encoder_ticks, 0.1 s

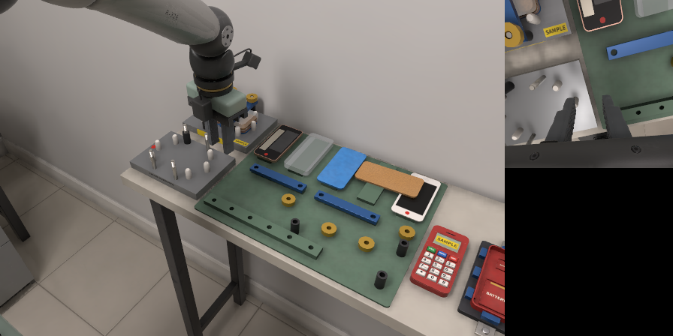R joints 16 33 15 95 -10 53 12, 583 -47 942, 0 0 -100, -16 -99 0, 32. Torso joints 500. Base. Camera 98 -479 1439, 60 45 -66, 57 -82 -4
2228,2423,2217,3126,1936,2655,2179,32,500,0,0,2048

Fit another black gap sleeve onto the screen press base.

2298,2419,2222,3146,1932,2640,2090,32,500,0,0,2048
